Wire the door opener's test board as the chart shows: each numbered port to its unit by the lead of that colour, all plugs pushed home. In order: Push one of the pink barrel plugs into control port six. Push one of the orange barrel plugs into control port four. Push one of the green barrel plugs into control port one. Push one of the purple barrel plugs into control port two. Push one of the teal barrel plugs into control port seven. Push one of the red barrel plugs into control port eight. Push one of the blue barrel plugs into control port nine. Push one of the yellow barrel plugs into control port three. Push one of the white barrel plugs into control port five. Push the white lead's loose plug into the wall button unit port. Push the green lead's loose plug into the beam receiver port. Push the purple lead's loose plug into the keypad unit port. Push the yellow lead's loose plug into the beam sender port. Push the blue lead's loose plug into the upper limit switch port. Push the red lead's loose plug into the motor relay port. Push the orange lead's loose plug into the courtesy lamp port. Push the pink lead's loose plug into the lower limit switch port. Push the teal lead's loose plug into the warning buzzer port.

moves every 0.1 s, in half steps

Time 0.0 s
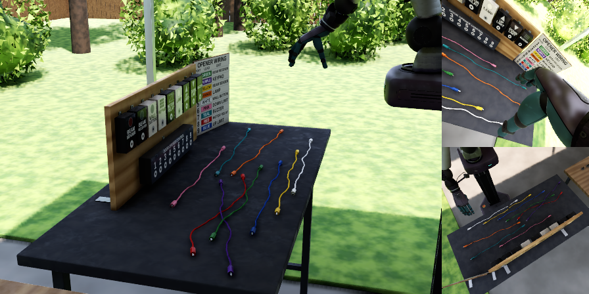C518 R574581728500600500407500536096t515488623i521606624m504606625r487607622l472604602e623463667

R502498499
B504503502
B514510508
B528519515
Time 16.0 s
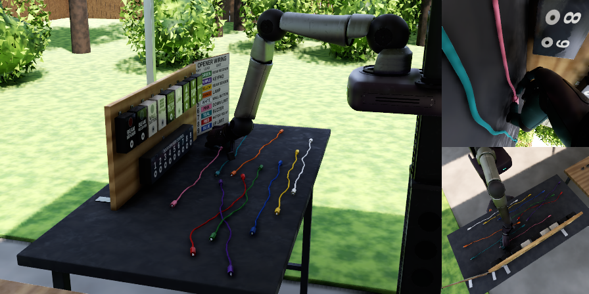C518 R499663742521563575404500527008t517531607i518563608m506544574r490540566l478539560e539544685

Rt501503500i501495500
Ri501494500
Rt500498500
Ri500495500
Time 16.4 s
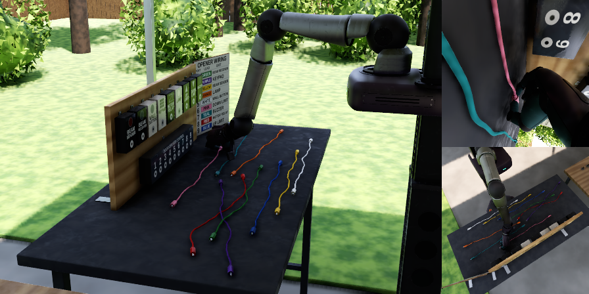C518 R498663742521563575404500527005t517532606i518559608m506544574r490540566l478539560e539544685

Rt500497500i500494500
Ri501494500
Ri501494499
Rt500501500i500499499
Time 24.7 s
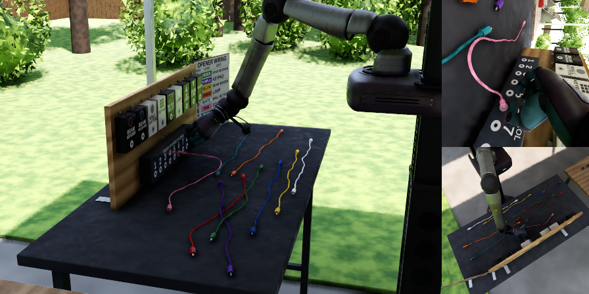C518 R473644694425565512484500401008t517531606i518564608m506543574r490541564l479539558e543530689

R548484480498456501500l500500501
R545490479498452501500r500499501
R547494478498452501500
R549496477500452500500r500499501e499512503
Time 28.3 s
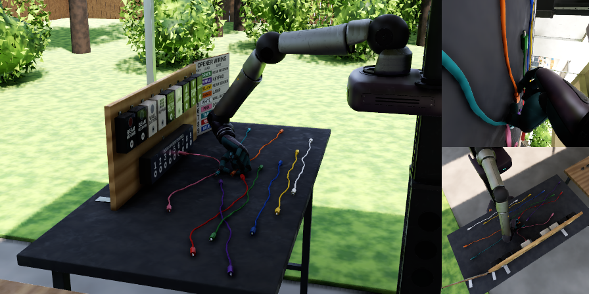C518 R507663674469563429592500460011t517529606i518566608m506543574r490540566l479539560e538561682

hold
hold
Rt500502500i500495500
hold
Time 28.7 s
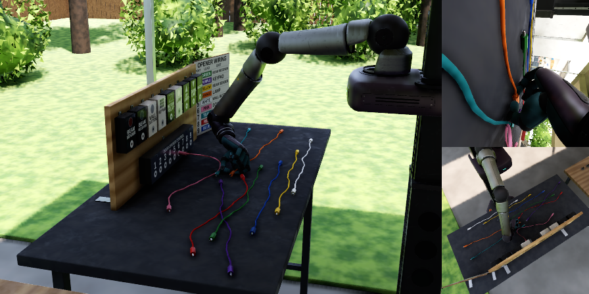C518 R507663674469563429592500460005t517533606i518561608m506543574r490540566l479539560e538560682

Rt500502501i500495500
Rt501502501i501495500
Rt501503500i501495500
Rt500499499i500499499
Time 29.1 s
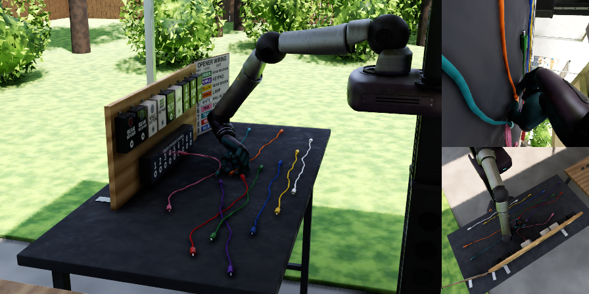C518 R507663674469563429592500460002t517534607i518559608m507543574r490540566l479539560e538560682

Rt501505497i501493496m500500499r500500498l500500499
Rt502512493i503487492m500500497r500500497l500500497
Rt502517491i503484490l501500497
Ri502484490m500500497r500500497
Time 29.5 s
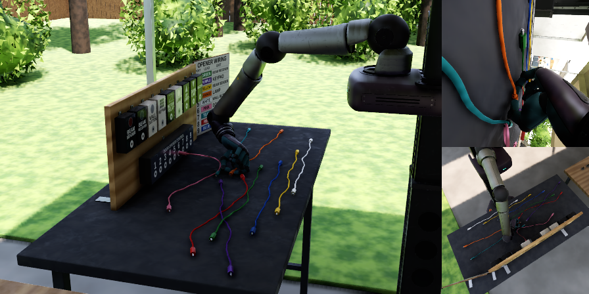C518 R507662674469563429592500460000t518535605i521558607m507543571r491540563l479539557e538560681

Rt502516491i500483490m500500497r500500497l501501497
Rm500500497
Rm500500497r500500497l500500498
Rm500500497r499500497l500500498
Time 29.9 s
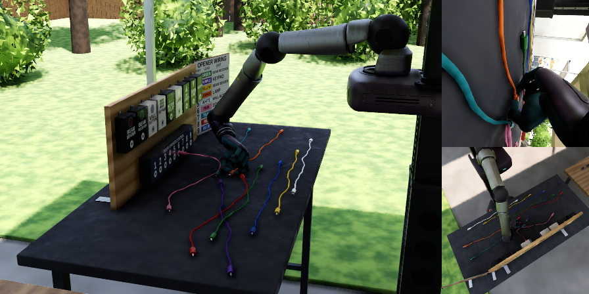C518 R507663674469563429592500460000t517535606i519558608m507544567r491540560l479540554e538560682

hold
Rt502517490m500500497r500501498l500501498
hold
R502500499500502500500
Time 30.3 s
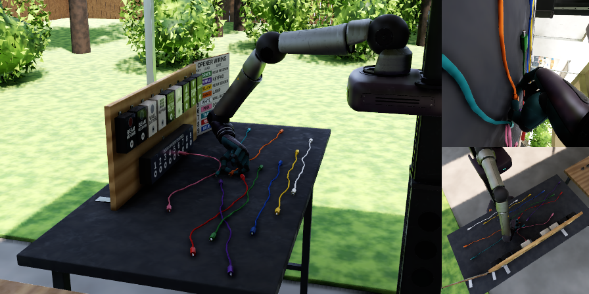C518 R507663674469563429592500460000t517536606i519558607m507544564r491541557l479540552e538560682

R502484499500506500500m500501499r499501499l500501499
R501466497500512500500
R497450497500518500500t502514491i503485490m500501499
R490444497500526500500t502510494i502489493m500501499r500501499l500501499e499430509
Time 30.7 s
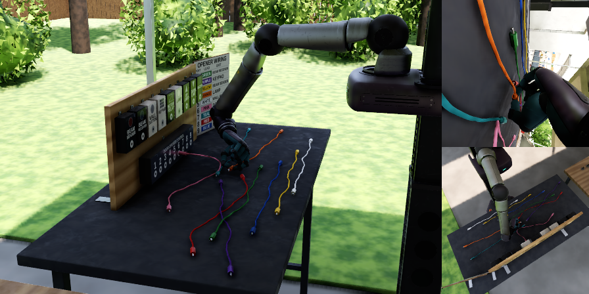C518 R506657674464563431588500453001t517535606i518558608m507545563r490541557l478541551e538554682

R482438496500534500500t501507496i501492495
R475434496500540500500r500501499
R471434496502544499500i500492496r500501499
R468440495500546500500r500501500
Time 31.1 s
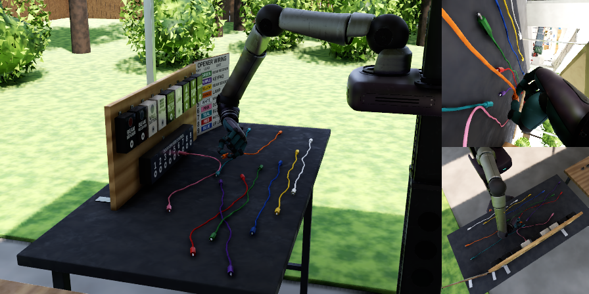C518 R501646674448564443574500433002t517535606i519557608m507545562r490543555l478542550e538540683

R466452494500546500500
R464466494500546500500
R462484495500546500500e512466510
R459498494500548500500
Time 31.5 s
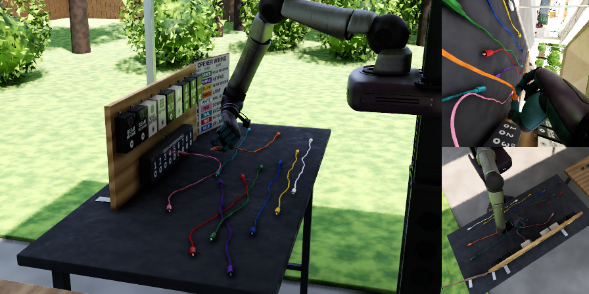C518 R494641673434564459553500415002t517535606i519557608m507545562r490543556l478542550e540530684

R459510494500548500500
R457514493499548498500t501509495i501490494
R457520494499546498500t501511494i502489493
R457520493502546499500t502513493i503487492
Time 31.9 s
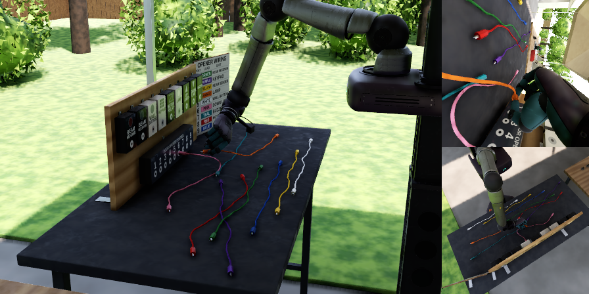C518 R485644673426564479526499404002t517535606i520557608m507545562r490543556l478542550e541529685

R457522493502548499500t502515492i503485490
R457520493502548499500t502516491i502484489
R457520493500548500500t503517490i504483488
R455520493500544500500
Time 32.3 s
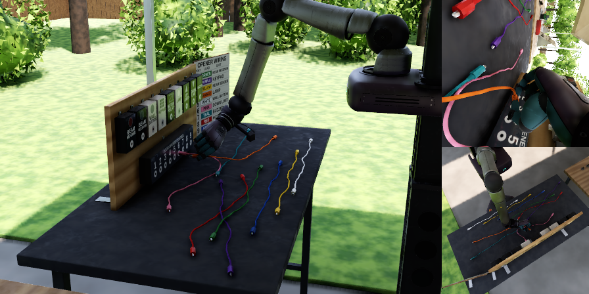C518 R477648673424565502498500400002t516535606i519557608m507545562r490543556l478542550e541529685

R452522497500540500500
R447520501500534500500
R446516505500526500500
R452514509500516500500
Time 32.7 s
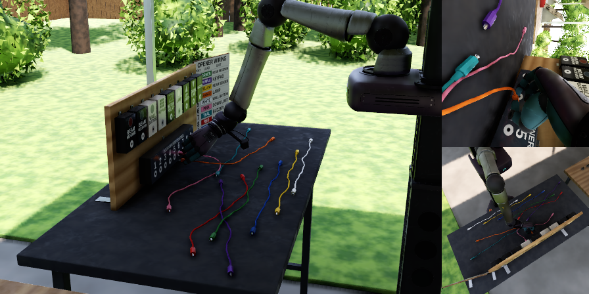C518 R468652674426565516479500402002t516535606i518558608m507545562r490543556l478542550e539533684

R469508507
Rt502515492i503485490
Rt501511495i502489493r500501499
Rt501507497i502492495
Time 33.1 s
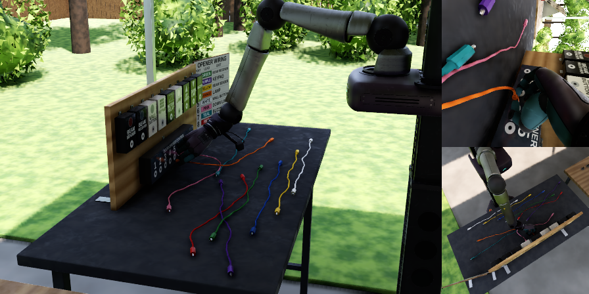C518 R465653675426565517477500403002t516535606i518558608m507545562r490543555l478542550e539535683

hold
R502498499501502502500
hold
hold
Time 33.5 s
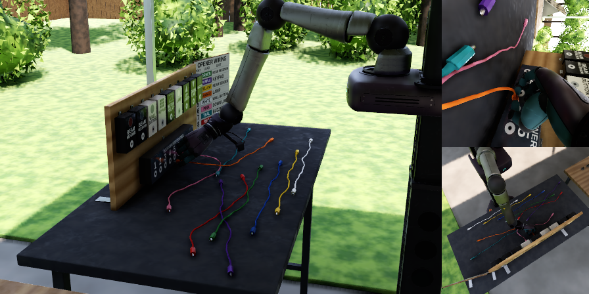C518 R465653674426565518476500403002t516535606i520557608m507545562r490544555l478542550e539535683

R495498504500502500500
R488500507
R485500506499502498500
R487500505
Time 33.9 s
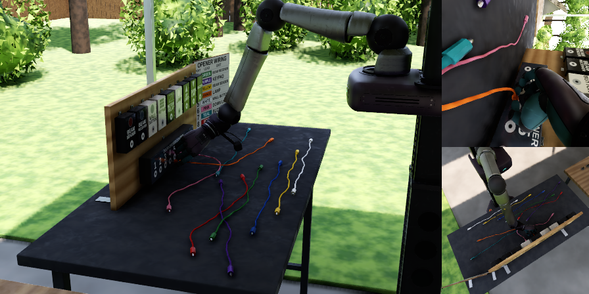C518 R462653675427565519475500403001t516535606i520557608m507545562r490544555l478542550e538536683

R491498503
R492498503
R492498501
R492498501
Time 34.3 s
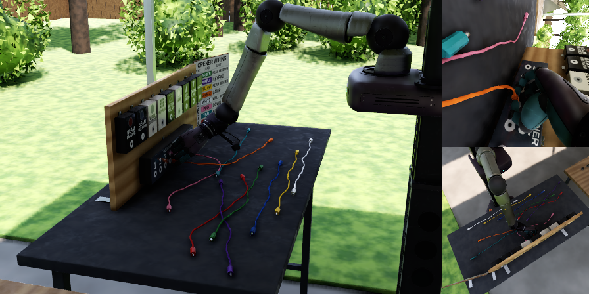C518 R461653676427566519475500403002t516535606i520557607m507545562r490544555l478542550e538536682

R492498501t501508496r500500501
R492498501t501510495i500490495
R490498502t501512494i501489494
R488498502t501514493i502487492
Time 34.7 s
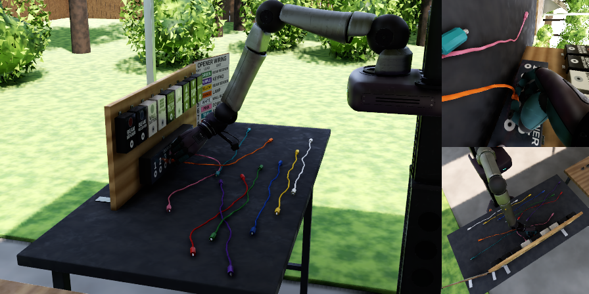C518 R460653676427566519475500403001t517535606i522556607m507545562r490544556l478542550e538537682

R488498502t502516491i502485490
R487496500t502517490
R484496504i503483489
R485496506
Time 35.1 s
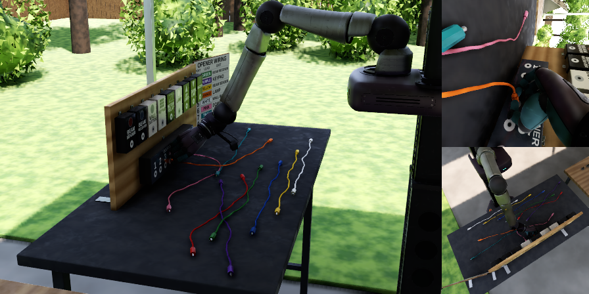C518 R459653676427566519475500403002t518534606i519557607m507545562r490544556l478542550e538537681

R485496506
R487496505
hold
hold
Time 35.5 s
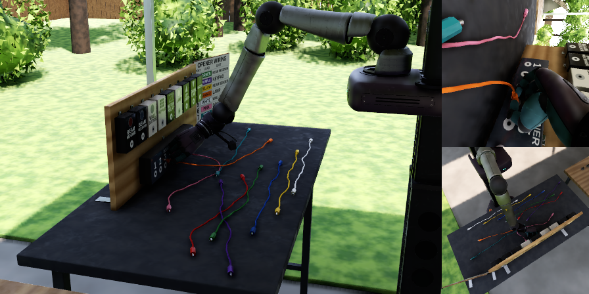C518 R458653677427566519475500403002t519534606i519557607m507545562r490544556l478542550e537538681

hold
Ri503484490
R498498501t499508496i501492496
R502498499t500499500i499500500
R504498499t500497501i500502500
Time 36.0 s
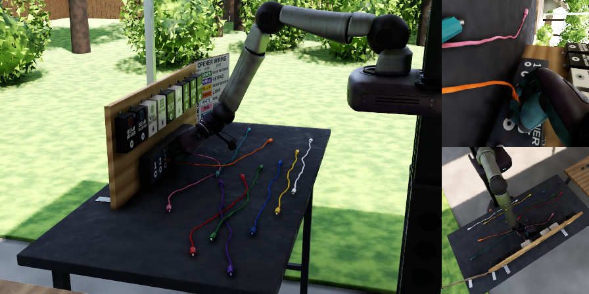C518 R458653677427566519475500403002t518534606i518557607m507545562r490544556l478542550e537538681

Rt501495501i500504500
Rt500496501i500504500
R506496500t500499499i500504500m500500501r500499501l500499501
R512484498t499501499i499502500m500499505r500498503l500498503
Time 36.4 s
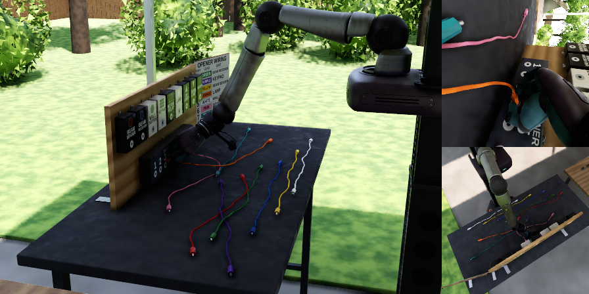C518 R458653676427565519475500403009t519529607i518562607m507545563r490543556l478542551e537537681

R522470496t499501500m500498507r500496505l501498506
R538456494500506500500m500498508r500498506l501499504
R553452493501512502500m500500506r500499503e520436514
R563462498501524502500i500501500m500500504r500500502l500500502
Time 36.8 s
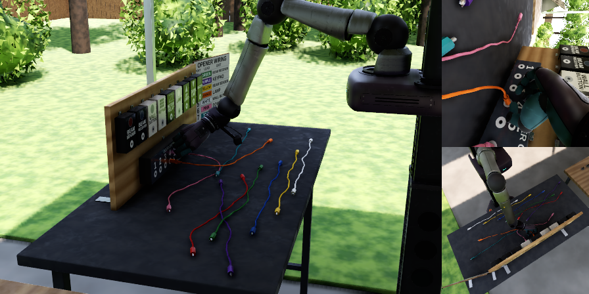C518 R464647676427565521472500404008t518530607i518563607m507543571r490540562l479540556e539529682

R565476504501534502500r500500502
R567486507500542500500m500500502
R567490509500544500500r500500502l500500502
R569492508502546499500r500500502
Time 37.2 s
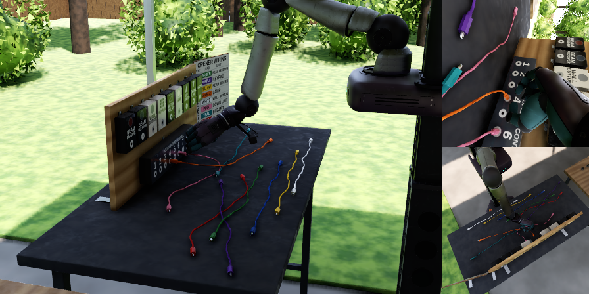C518 R475643677433565537451499413008t518530607i518564607m507543574r490540564l478540558e542522683

R570492510502546499500
R571496512502546499500
R572496516503546501500l501499501
R574498515503546501500
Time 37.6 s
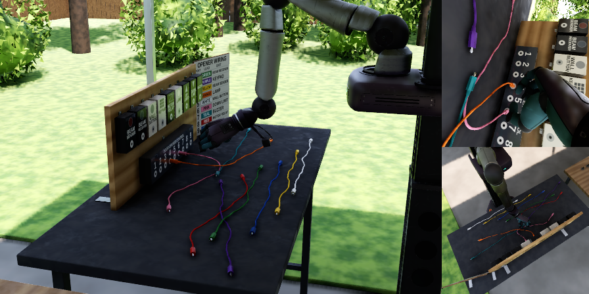C518 R488642679446565554429500429008t518530607i518564607m507543574r490540566l478540559e541519680

R576498515503546501500e494506489
R576500515503546501500e493508492
R576500515502546499500
R574500515502544499500
